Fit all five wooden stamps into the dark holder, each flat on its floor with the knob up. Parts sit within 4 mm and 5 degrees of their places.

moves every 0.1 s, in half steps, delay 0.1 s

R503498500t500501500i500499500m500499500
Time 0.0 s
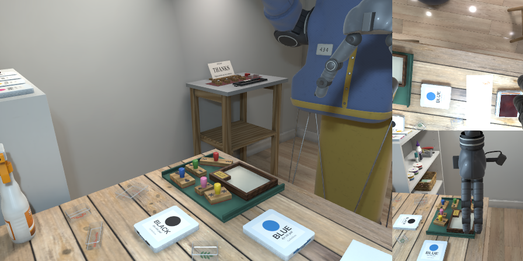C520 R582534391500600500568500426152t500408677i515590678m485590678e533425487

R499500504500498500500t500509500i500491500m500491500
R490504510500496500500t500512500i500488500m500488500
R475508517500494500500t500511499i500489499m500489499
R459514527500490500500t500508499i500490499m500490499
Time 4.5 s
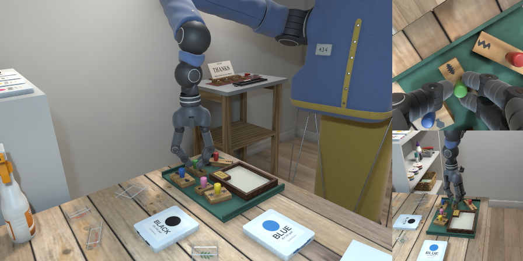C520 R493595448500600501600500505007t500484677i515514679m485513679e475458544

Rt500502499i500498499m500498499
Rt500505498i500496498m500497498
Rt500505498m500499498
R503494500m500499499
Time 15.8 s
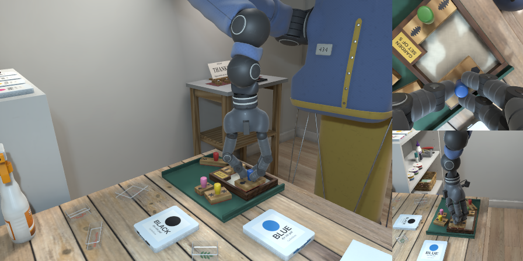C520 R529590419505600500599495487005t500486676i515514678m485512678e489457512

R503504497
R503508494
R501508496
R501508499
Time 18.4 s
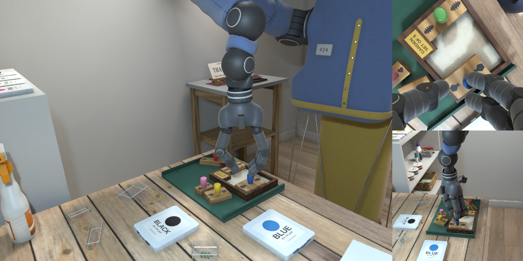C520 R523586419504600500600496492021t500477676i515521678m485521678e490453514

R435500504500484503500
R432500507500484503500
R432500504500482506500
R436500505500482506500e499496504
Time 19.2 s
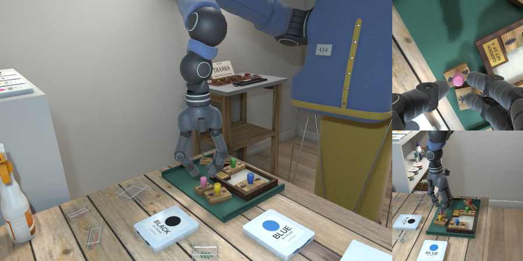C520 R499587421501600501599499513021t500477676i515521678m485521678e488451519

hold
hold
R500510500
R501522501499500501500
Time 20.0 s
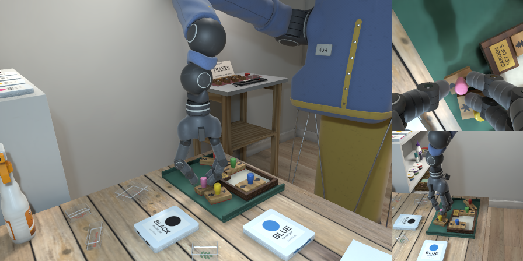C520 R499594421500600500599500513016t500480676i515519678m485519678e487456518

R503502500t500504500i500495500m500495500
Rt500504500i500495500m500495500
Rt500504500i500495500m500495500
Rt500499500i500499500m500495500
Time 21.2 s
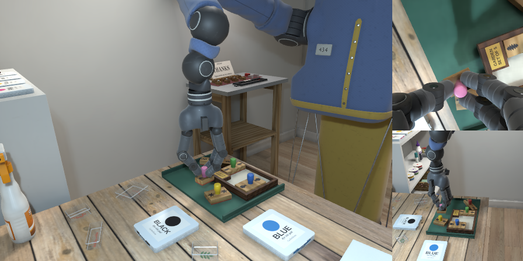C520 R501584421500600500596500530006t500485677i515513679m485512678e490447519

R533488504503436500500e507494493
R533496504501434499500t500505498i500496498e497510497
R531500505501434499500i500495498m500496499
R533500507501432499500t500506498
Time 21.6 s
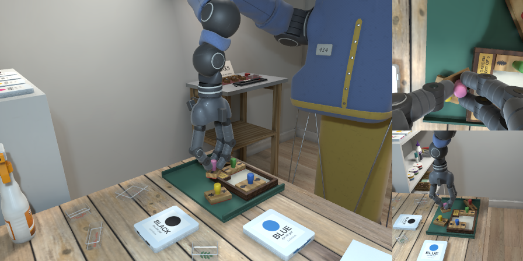C520 R507583422500600501570499572005t500485677i515513678m485512678e492445518

R535500507501432499500
R535506504501434499500e505502486
R534512505501434499500t500505498e496518487
R531514505501434499500
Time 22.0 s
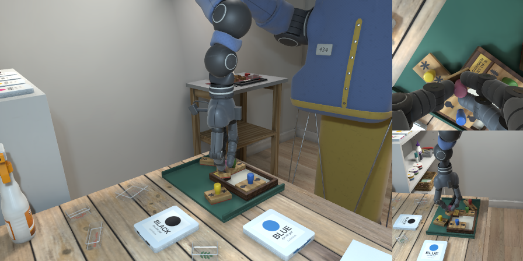C520 R515585423500600503525498597004t500485677i515513678m485512678e493444515

R530514504501440499500
R525508502501456499500
R518504501500472497500
R507500501499486499500t500504498
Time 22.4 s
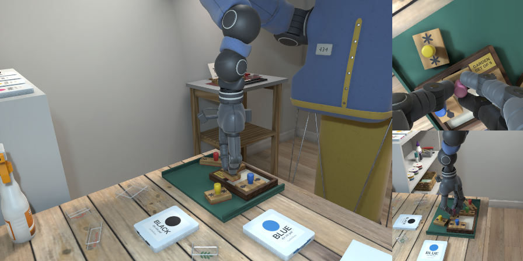C520 R520587424501600503490497599004t500485677i515513678m485512678e496443513

R501498501t500503499i500496499m500498499
hold
Rt500504499
hold
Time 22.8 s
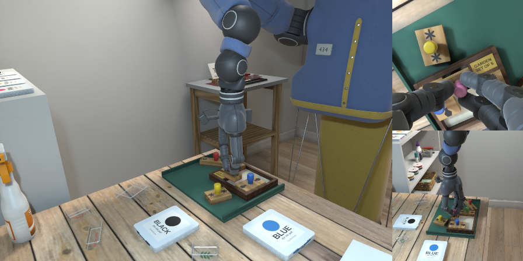C520 R520587424501600503488497599005t500485677i515513679m485512678e495443513

R503500500501500501500
R504502501
R506504500
R503504500
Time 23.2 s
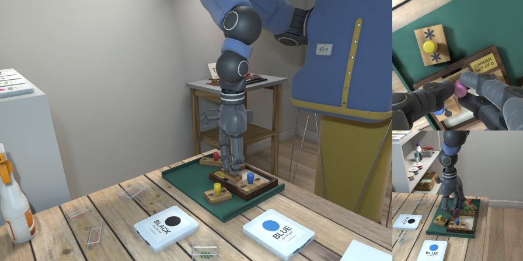C520 R520588424500600503488497599005t500485677i515513679m485512678e496443512

R503504500
R504502499
R504504499
R503508500
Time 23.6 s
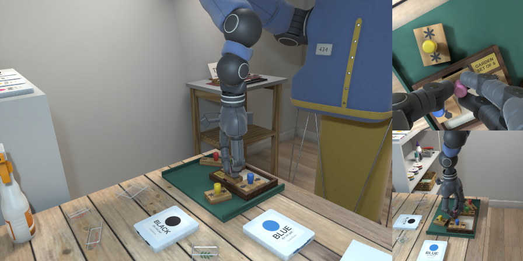C520 R520589424500600503488497599005t500485677i515513679m485512678e496444512

R500510500
R497508497
R499506499
R503506500e491522497
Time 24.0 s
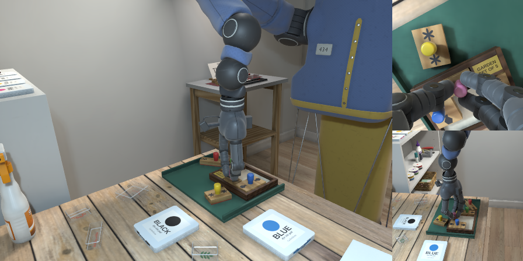C520 R519592424500600503488497599005t500485677i515513679m485512678e495446511

R503502500e490522499
Rt500504498i500496498m500497499
Rt500505498
Ri500496498m500497499
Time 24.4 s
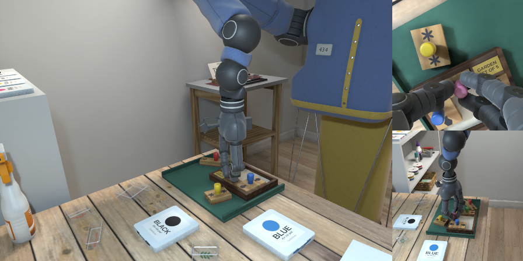C520 R520592424500600504488497599004t500485677i515512678m485512678e494448511

Rt500504499i500497499
Rt500501500i500499500m500499500
Rt500499500i500501500m500501500
Rt500498500i500502500m500502500
Rt500496500i500504500m500504500
Rt500495500i500504500m500505500
Rt500494500i500508500m500508500
Rt500496500i500506500
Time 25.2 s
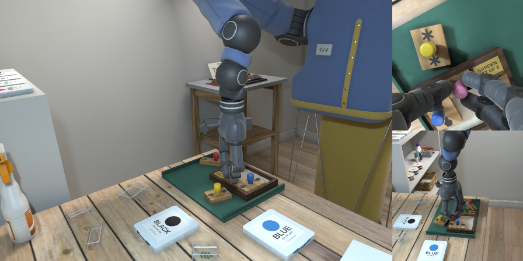C520 R519593424500600504488497599014t500480677i515517678m485516678e494448511

Ri500503500m500504500
Rm500501500
hold
hold
R503476500
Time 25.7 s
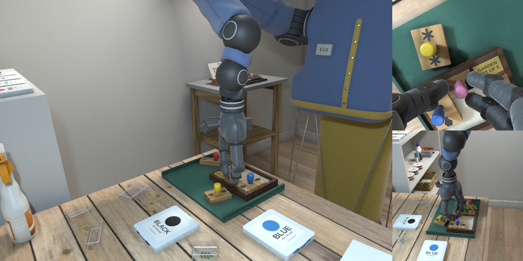C520 R520593424500600503488497599022t500477677i515521678m485521678e494448511

R501456499500502500500
R494458492500512500500
R486476483501526501500
R476490473499538501500
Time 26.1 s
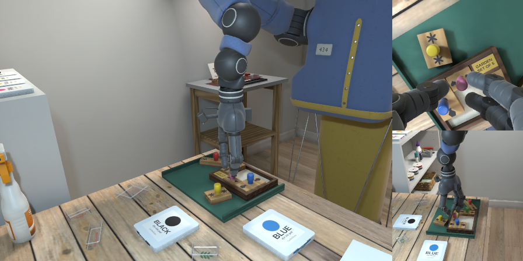C520 R518586422500600503494497600022t500477677i515521678m485521678e494445513

R471498466499544501500
R470502465499548501500
R474506466497548503500e494530486
R477506472497540503500e496526487
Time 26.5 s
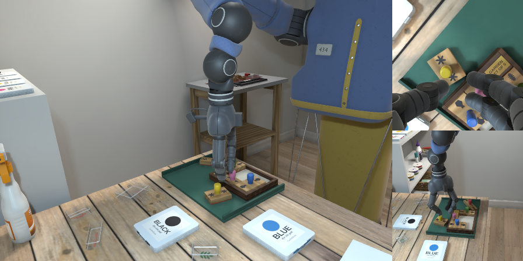C520 R511586414500600502533498594022t500477677i515521678m485521678e493451510

R483506480497530500500e494524489
R491502489497516500500e494518494
R499498496499506501500e499508496
hold
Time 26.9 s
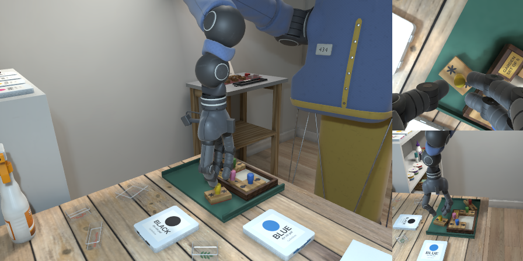C520 R508587411500600501547499589022t500477677i515521678m485521678e492454509

hold
R503510500
R503520500499498501500
R503526500
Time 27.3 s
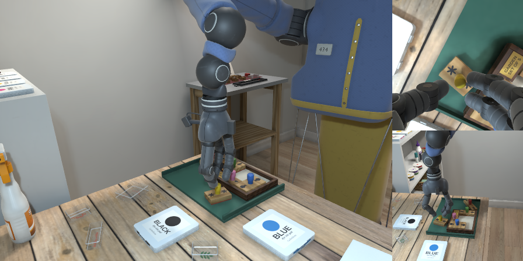C520 R508590411500600500546500589022t500477677i515521678m485521678e492455509

R503526500t500505500i500495500m500496500
R503520500t500506500i500494500m500495500
R501510499t500506500i500494500m500495500
Rt500506500i500494500m500495500
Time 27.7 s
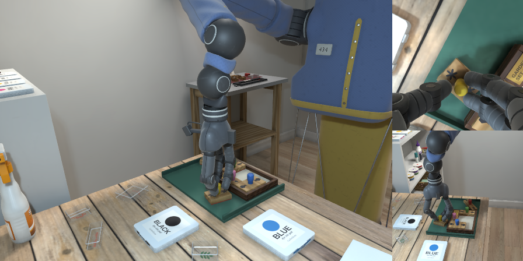C520 R508594411500600500546500589012t500483677i515516679m485517678e491458508

Rt500506500i500494500m500495500
Rt500501500i500497500m500495500
Rt500502499i500497499m500499500
Rt500505498i500496498m500497499
Rt500507497i500495498m500497498
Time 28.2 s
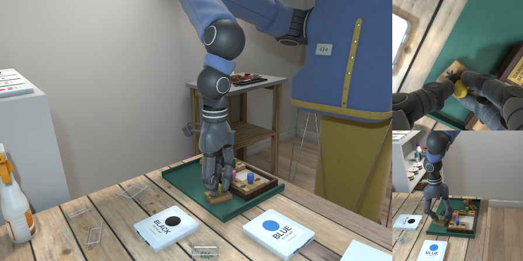C520 R508594411500600500546500589007t500484677i515513679m485514679e491458508

R503496500t500508497i500495498m500496498
R503482503
R504466504500504500500t500506498
R509442508499514499500i500495498
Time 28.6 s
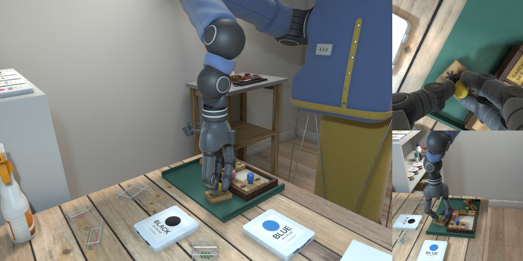C520 R508593411500600500546500589004t500486677i515513679m485514678e491457508

R514426514499524499500
R520436522500538497500e493478530
R524456527500550497500e486492531
R529480534499560496500e476512533
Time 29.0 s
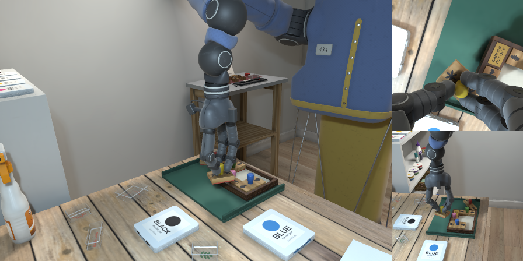C520 R511579415501600499566500576004t500486677i515513679m485514678e489451517

R532494539500566494500
R533498541501570493500
R533498541501570493500
R532498539501568493500e475526534
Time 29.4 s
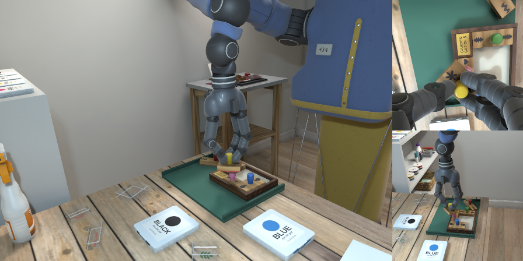C520 R517578422503600497592498540004t500486677i515513679m485514678e484455524

R532498536501564493500e478522531
R527500529501554496500e481522526
R522506524501544496500e485522519
R516524518501530496500
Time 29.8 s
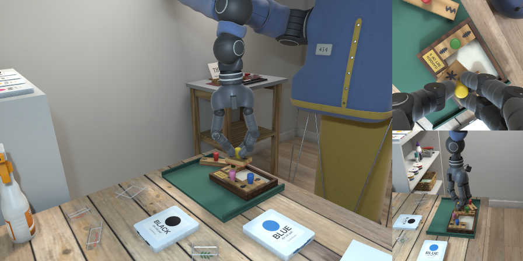C520 R524578431506600495599494489004t500486677i515513679m485514678e478460532

R510536510503516497500
R506536503501506499500
R503526500
R503512503
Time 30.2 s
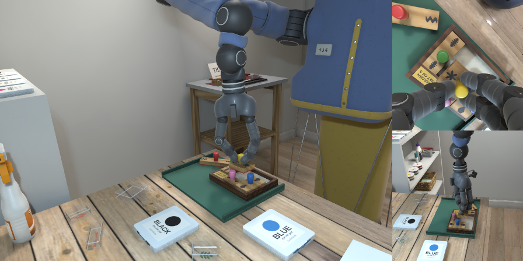C520 R525586433507600495597492478004t500486677i515513679m485514678e477466531

hold
R503496500
hold
R501498499
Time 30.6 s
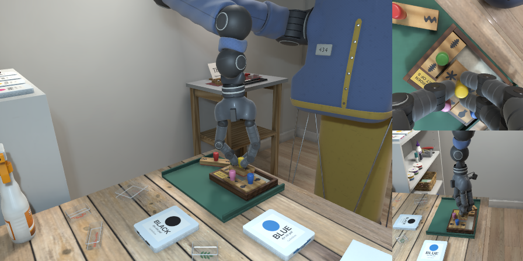C520 R525587433507600495597492478004t500486677i515513679m485514678e477466531

R500500497501502501500
R500502497
R501504499
R501504499
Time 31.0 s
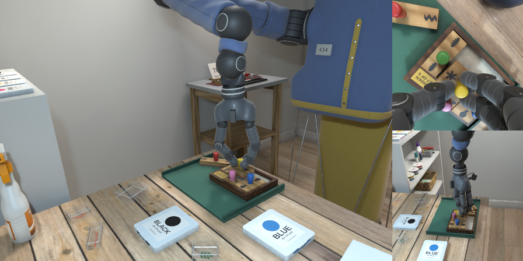C520 R525588433506600496597493477004t500486677i515513679m485514678e477466530

R503502500
R503502500
R503506500503500503500
R503510497506500506500
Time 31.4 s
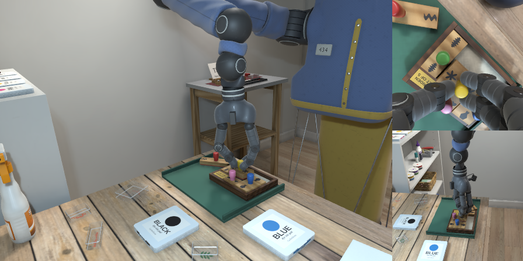C520 R525589433506600496597493477004t500486677i515513679m485514678e477467530

R503512494507500507500
R501510496
R503508497503500503500
R503506500
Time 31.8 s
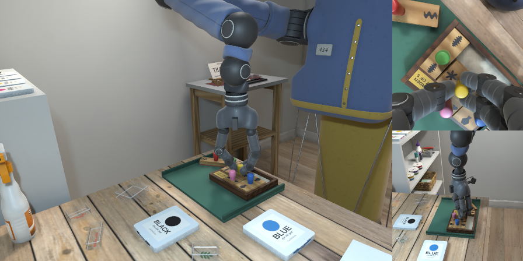C520 R525592432502600500597498477004t500486677i515513679m485514678e479467524

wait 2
Rt500503499i500497499m500498499
Rt500501500i500500501m500500501
Rt500498500i500502500m500502500
Rt500497500i500503500m500503500
Rt500496499i500504499m500504499
Rt500493500i500508500m500508500
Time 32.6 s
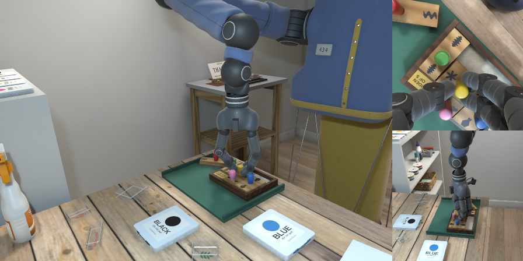C520 R525593432502600500597498477009t500484677i515515679m485516678e479468523

Rt500494500i500508499
Ri500504500m500503500
hold
Ri500499500m500499500
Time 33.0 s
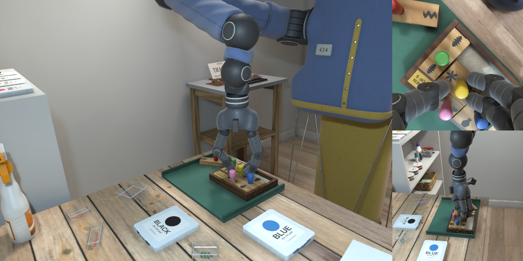C520 R525592432502600500597498477022t500477677i515522678m485522678e479468523

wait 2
R503482500
R501466501e503478508
R496458510
R490462521
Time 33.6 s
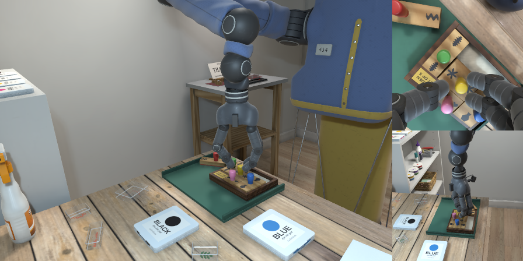C520 R524588432502600500597498477022t500477677i515521678m485521678e480465524

R479476541
R470492560
R463500573501500501500e474498573
R460502576500498503500e477498575
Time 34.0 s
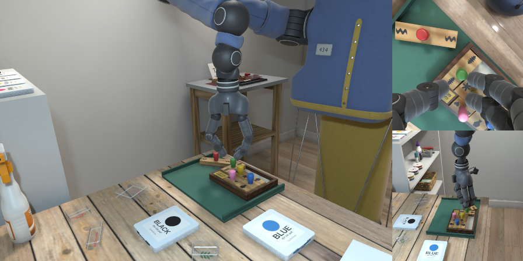C520 R519584443502600500597498477022t500477677i515521678m485521678e477462535

R463506573e477506575
R468512567e481510565
R477510547501500501500e486510545
R486504528
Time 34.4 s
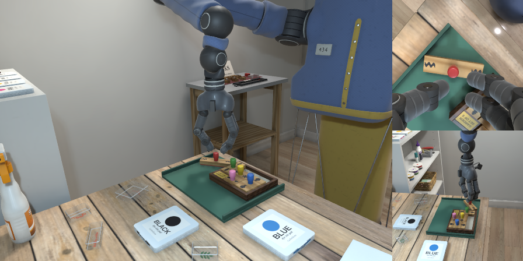C520 R510586458501600500598499478022t500477677i515521678m485521678e472462551

R496500513
hold
R503498500
hold
R503500500
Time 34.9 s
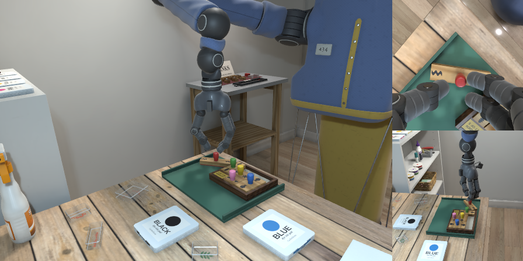C520 R509587461501600500598499478022t500477677i515521678m485521678e471463555

R503508500501498501500
R503520500
R504526499
R503526500t500505500i500496500m500496500
